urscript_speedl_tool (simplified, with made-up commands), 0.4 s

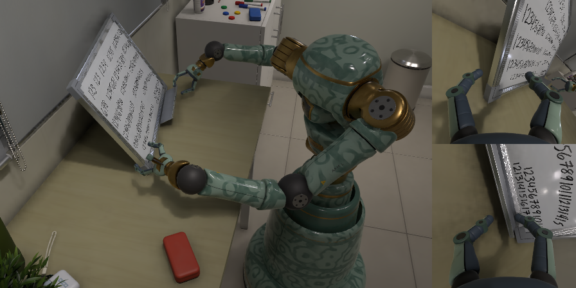R -122 669 1118, -70 61 -37, -71 -68 19, 26, tips 0 -19 96, 0 18 97. L -178 628 722, -74 16 66, 49 -54 68, 53, tips 0 32 96, 0 -31 97. Camera 711, 0 63 77, 100 -1 0

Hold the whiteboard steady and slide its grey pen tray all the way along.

right: speedl(in_tool([-0.012, 0.008, 0.030, 0.00, 0.00, 0.00]), a=5)
right: rq_move(205)
right: set_thumb([0.000, 0.010, 0.000])
right: set_index([0.000, -0.015, 0.001])
left: speedl(in_tool([-0.002, -0.006, 0.072, 0.00, 0.00, 0.00]), a=5)
left: rq_move(93)
left: set_thumb([0.000, 0.000, 0.000])
left: set_index([0.000, 0.000, 0.000])
